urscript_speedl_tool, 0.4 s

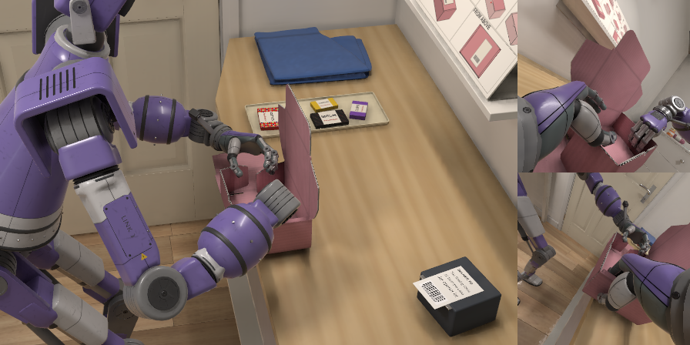R -1 1229 1336, 0 100 0, -22 0 98, 3, tips 15 40 122, 21 58 124, 4 59 124, -12 59 122. L -12 1189 1542, 14 18 -97, -95 29 -8, 49, tips 18 -18 124, 21 -81 125, 4 -83 125, -10 -86 121. Base. Camera 2023, 0 61 79, 100 0 0

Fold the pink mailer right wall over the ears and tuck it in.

speedl(in_tool([0.000, 0.000, -0.002, 0.00, 0.00, 0.00]), a=5) # right
rq_move(255) # right
set_thumb([0.000, 0.009, -0.007]) # right
set_index([-0.001, -0.003, 0.000]) # right
set_middle([0.000, 0.000, 0.000]) # right
set_ring([0.000, -0.004, -0.001]) # right
speedl(in_tool([0.000, 0.000, 0.000, 0.00, 0.00, 0.00]), a=5) # left
rq_move(103) # left
set_thumb([0.002, 0.003, 0.001]) # left
set_index([0.000, 0.000, 0.000]) # left
set_middle([0.000, 0.000, 0.000]) # left
set_ring([0.000, 0.000, 0.000]) # left
set_base([0.000, 0.000, 0.000])
